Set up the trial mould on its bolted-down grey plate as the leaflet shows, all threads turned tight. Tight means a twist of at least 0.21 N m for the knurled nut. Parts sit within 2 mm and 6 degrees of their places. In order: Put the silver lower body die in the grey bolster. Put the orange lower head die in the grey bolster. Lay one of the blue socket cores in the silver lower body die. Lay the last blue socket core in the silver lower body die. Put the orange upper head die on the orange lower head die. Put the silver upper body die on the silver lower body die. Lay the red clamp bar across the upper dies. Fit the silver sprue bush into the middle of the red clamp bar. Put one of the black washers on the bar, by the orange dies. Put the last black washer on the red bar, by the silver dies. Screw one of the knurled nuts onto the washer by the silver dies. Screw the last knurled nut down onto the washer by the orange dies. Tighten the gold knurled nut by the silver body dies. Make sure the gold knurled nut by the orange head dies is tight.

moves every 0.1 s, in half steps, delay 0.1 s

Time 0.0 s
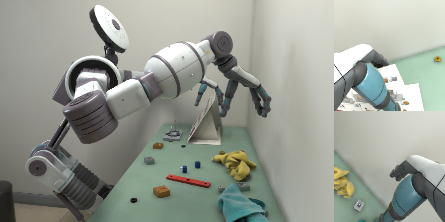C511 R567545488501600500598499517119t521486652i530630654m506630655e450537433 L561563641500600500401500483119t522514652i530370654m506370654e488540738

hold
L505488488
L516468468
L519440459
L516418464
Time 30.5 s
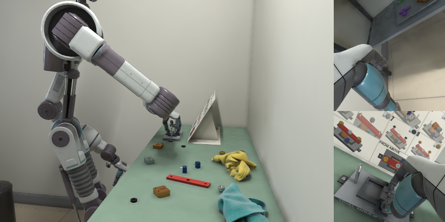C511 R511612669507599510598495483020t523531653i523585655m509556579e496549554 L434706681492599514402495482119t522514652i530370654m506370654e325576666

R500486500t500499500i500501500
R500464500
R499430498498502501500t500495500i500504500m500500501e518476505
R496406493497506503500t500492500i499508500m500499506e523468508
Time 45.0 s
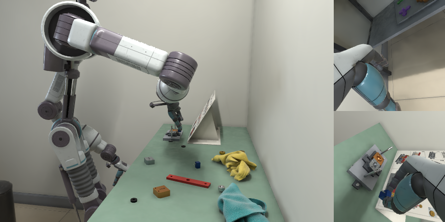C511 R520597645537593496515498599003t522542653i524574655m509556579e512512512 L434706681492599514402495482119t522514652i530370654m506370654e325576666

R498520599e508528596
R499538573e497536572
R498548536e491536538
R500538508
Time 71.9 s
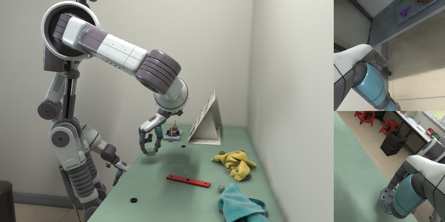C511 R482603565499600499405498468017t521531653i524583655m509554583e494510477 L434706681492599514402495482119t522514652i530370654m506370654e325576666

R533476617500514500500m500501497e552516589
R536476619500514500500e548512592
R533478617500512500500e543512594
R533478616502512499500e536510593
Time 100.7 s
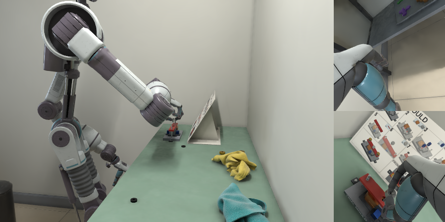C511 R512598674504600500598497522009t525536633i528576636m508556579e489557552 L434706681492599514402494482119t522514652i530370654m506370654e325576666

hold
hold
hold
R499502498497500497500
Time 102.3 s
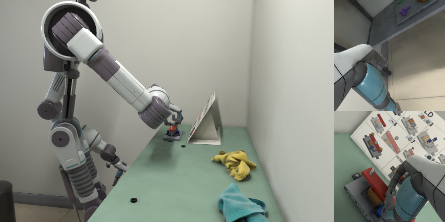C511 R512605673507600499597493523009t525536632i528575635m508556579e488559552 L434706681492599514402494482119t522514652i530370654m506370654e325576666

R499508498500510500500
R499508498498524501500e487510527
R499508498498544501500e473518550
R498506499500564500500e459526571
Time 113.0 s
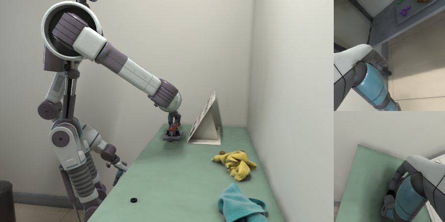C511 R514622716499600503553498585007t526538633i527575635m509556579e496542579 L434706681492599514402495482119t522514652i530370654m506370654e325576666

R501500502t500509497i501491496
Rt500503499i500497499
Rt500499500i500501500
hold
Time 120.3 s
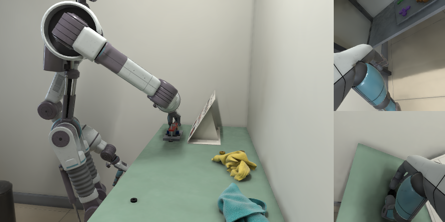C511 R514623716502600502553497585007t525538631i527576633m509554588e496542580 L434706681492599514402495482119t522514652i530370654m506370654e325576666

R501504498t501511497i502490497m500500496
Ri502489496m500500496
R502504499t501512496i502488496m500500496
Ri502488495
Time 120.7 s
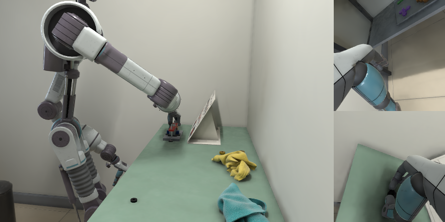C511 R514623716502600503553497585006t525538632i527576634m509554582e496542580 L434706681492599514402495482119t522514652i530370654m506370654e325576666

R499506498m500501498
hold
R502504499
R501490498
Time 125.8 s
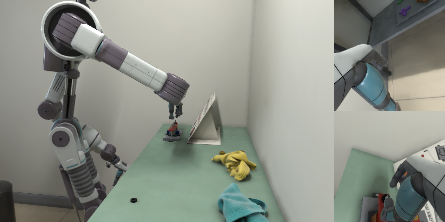C511 R515597692499600504554497584018t525532633i526584635m509555586e507533553 L434706681492599514402495482119t522514652i530370654m506370654e325576666

Ri499500500m500500505
hold
hold
R498500488t499503500i500497500
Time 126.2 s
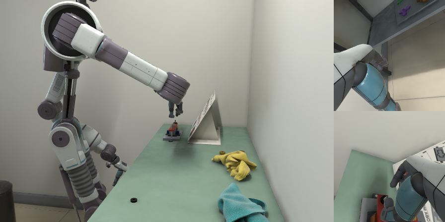C511 R515595692499600504554498584017t525532633i525584635m509555592e508532553 L434706681492599514402495482119t522514652i530370654m506370654e325576666

R498500473498500499500t500504500i501496500
R498500459t500504500i501496500e507492467
R498498452498500499500t500503500i500496500
R500498450i500496500
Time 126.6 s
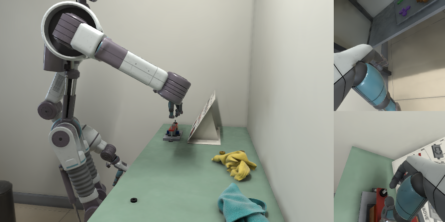C511 R515595686500600502554498584012t524535633i526580635m509555593e508531548 L434706681492599514402495482119t522514652i530370654m506370654e325576666

R498500452496500501500t500502500i500496500
R497506455t500502500i501496500
R496512459498500499500t500503500i501496500
R499522475t500503500i501496500
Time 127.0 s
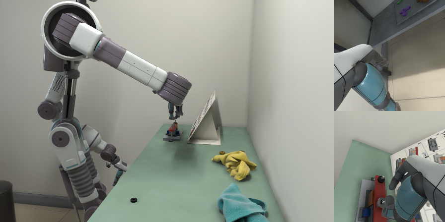C511 R514596675500600501554499584007t524538633i527575635m509555593e508531538 L434706681492599514402495482119t522514652i530370654m506370654e325576666

R500526492498500501500t500504500i500496500e496504495
R500522500t500504500i500496500
R501516502t500504500i500496500
R500518500t500504500i501496500
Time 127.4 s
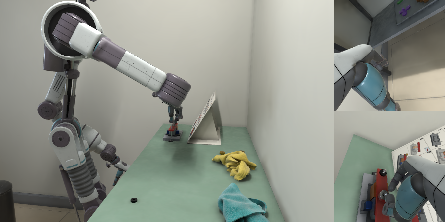C511 R514601673500600500554500584000t524542633i527570635m509555593e507532536 L434706681492599514402495482119t522514652i530370654m506370654e325576666

R500516500t500504500i501496500
R500516500t500504500
R499520498t500503501i500498501
R499520498t500503501
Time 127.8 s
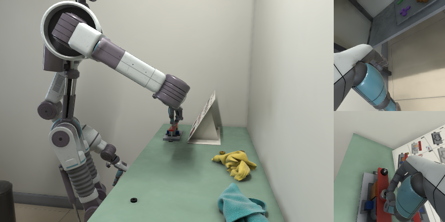C511 R515602673500600500554500584000t524548632i528566634m509555593e507533536 L434706681492599514402495482119t522514652i530370654m506370654e325576666

hold
Rt500503501
hold
R499516496t501499500i500500501
R499502498t500493502i498507502
R499480498t500483503i497519502
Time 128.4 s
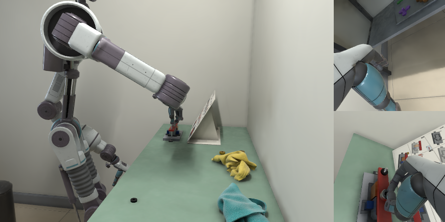C511 R514603673500600500554500584000t524550632i528565634m509555593e507534536 L434706681492599514402494482119t522514652i530370654m506370654e325576666

R498438494500496500500t500477502i496526502e520462490
R497406482500490500500t500482500i497520500e529440477
R489428443500486500500t500489499e515448439
R478470400500486500500e496468397
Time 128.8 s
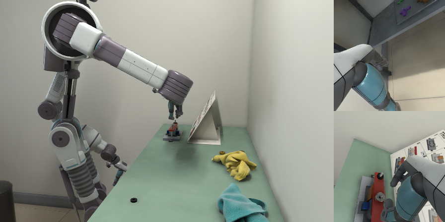C511 R514591672500600500551500586024t524528634i525590636m509555593e510527534 L435706681492599514402495482119t522514652i530370654m506370654e325576666

R474496378501486502500i500501500e482478376
R475506374501486502500e473478375
R475512374501488502500e466474374
R473514375499488502500
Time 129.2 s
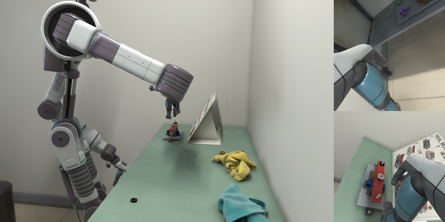C511 R509588648501600501542499591030t524524634i524593636m509555593e507521509 L434706681492599514402495482119t522514652i530370654m506370654e325576666

R473512375499488502500
R473512375499486502500
R472514373499486502500e441452386
R473512375501488502500e436444390
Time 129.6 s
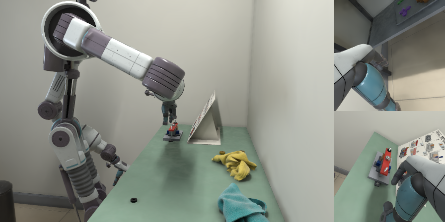C511 R503590621501600501533499594030t524523634i524593636m509555593e496515482 L434706681492599514402495482119t522514652i530370654m506370654e325576666

R473510375501488502500
R473512375499488502500
R473512375499488502500
R473512375499486502500
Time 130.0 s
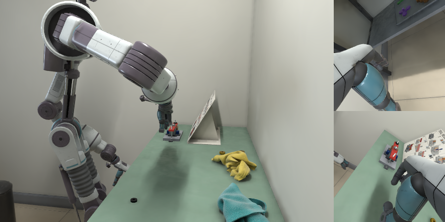C511 R498592594501600501524499597030t524523634i524593636m509555593e481503459 L434706681492599514402495482119t522514652i530370654m506370654e325576666

R475512374499486502500
R475512374501488502500
R473512375501488502500
R473512375499488502500
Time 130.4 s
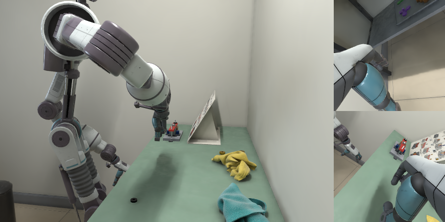C511 R492595566501600502514498599030t524523634i524593636m509555593e460491442 L434706681492599514402495482119t522514652i530370654m506370654e325576666

R473512375499486502500
R475512376501486502500
R473512376501488502500
R475512374499488502500
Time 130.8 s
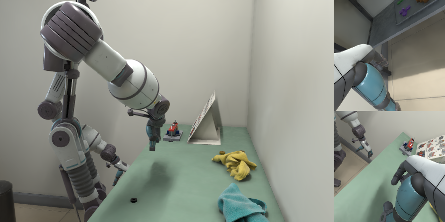C511 R486597539501600502504498600030t524523634i524593636m509555593e438482432 L434706681492599514402495482119t522514652i530370654m506370654e325576666

R475510374499488502500
R475510374501488502500e425476485
R475512374501486502500e428482488
R475512374500486500500
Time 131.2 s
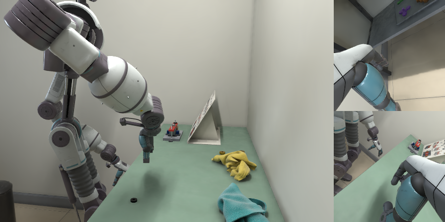C511 R481599512500600502496498600030t524523634i524593636m509555593e420475427 L434706681492599514402495482119t522514652i530370654m506370654e325576666

R471514375499488502500
R475512376498488501500
R477528388498486501500
R480544406499488502500
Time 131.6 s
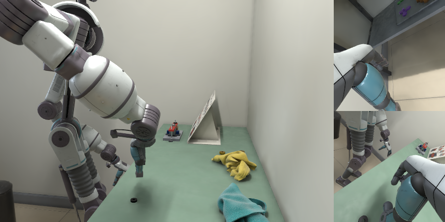C511 R475602485500600503486497599030t524523634i524593636m509555593e409472426 L434706681492599514402495482119t522514652i530370654m506370654e325576666

R489548443499490502500
R498542478498494501500
R501524496
hold
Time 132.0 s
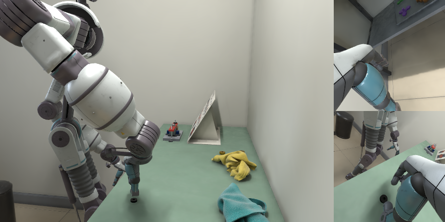C511 R472611472500600503478497598030t524523634i524593636m509555593e412474426 L434706681492599514402495482119t522514652i530370654m506370654e325576666

hold
hold
R499510504t500502499i500498499
R500524508t500505499i500495499
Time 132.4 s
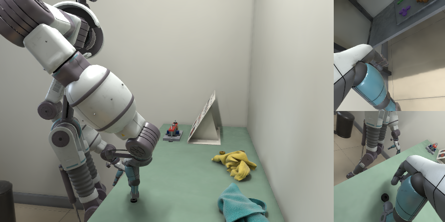C511 R472612472500600502478498598030t524523634i524593636m509555593e413474426 L434706681492599514402495482119t522514652i530370654m506370654e325576666

R499540511
R499548511t500504500i500495500
R500540506t500503500i500496500
R501526502t500503500
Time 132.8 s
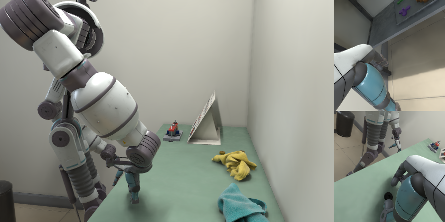C511 R472620474499600502478498598023t524528633i525588635m509555593e420477427 L434706681492599514402494482119t522514652i530370654m506370654e325576666

R498514501i500498500
Ri501497499m500500499
Rt501506499i501492498m500500496
Rt502511497i502488496
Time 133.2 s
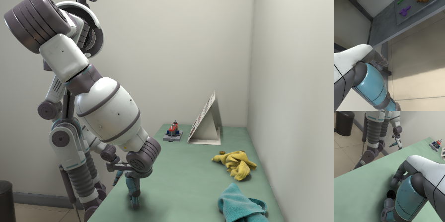C511 R472623475499600502478498598018t524531633i525584635m509555592e423478428 L434706681492599514402495482119t522514652i530370654m506370654e325576666

Rt502511497i502489496m500500496
Rt501509498i501492498m500500496
R501502502t500509498i501492498m500500496
Ri501491497m500500496
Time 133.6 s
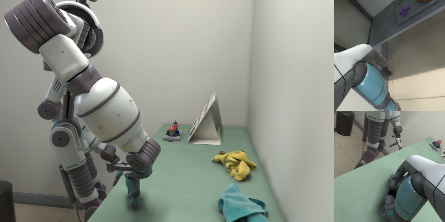C511 R472623474500600502478498598008t525538631i527576633m509555587e423478428 L434706681492599514402495482119t522514652i530370654m506370654e325576666

R500504500t501510497i502489496m500500496
Rt501511497i502488496m500500496
Rt501511496m500500496
Rm500501497
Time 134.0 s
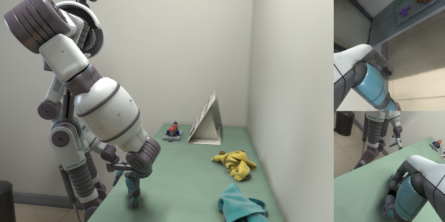C511 R472623475500600502478498598007t525538632i527576634m509555582e423478428 L434706681492599514402495482119t522514652i530370654m506370654e325576666

hold
hold
R500502500
R499488498
R499468498
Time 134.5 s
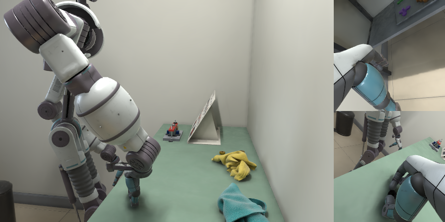C511 R472623475500600502478498598007t524538633i527575635m509556579e422478428 L434706681492599514402495482119t522514652i530370654m506370654e325576666

R502430501500506500500e437476492
R502404512500510500500e416472492
R508416548500512500500e438482496
R516444587501514502500e483492499
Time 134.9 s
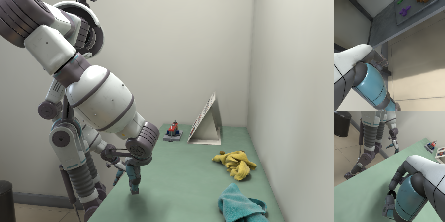C511 R472609475500600502482498598007t524538633i527575635m509556579e410473426 L435706681492599514402495482119t522514652i530370654m506370654e325576666

R525468611501516502500
R528482621500514500500
R525490624502512499500
R522490623502514499500
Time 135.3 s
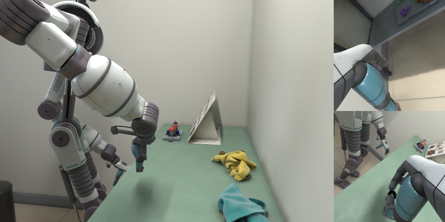C511 R477601498500600501493499600007t524538633i527575635m509556579e412473426 L434706681492599514402495482119t522514652i530370654m506370654e325576666

R522490623502514499500
R525490624502514499500
R527490624500514500500
R525490624499512498500
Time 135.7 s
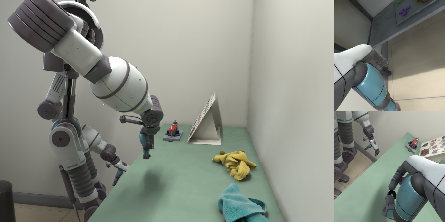C511 R482599525500600502503498600007t524538633i527575635m509556579e427478428 L434706681492599514402495482119t522514652i530370654m506370654e325576666

R525490624501512498500
R524490622501514498500e599534537
R524490622502514499500
R527490624502514499500
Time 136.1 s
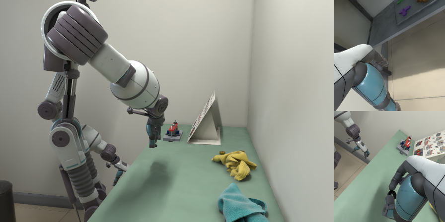C511 R487596551500600502513498599007t524538633i527575635m509556579e447486435 L434706681492599514402495482119t522514652i530370654m506370654e325576666

R525490624501514498500
R525490624501514498500
R524490622501514498500
R526490622499514498500e586560585
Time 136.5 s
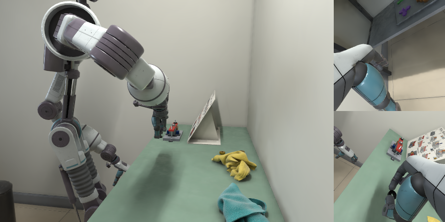C511 R493594579500600502523498597007t524538633i527575635m509556579e469497448 L434706681492599514402495482119t522514652i530370654m506370654e325576666

R527490624499514498500i502488493e582558592
R525490624501514498500e575560598
R524492622501514498500
R524492622501512498500
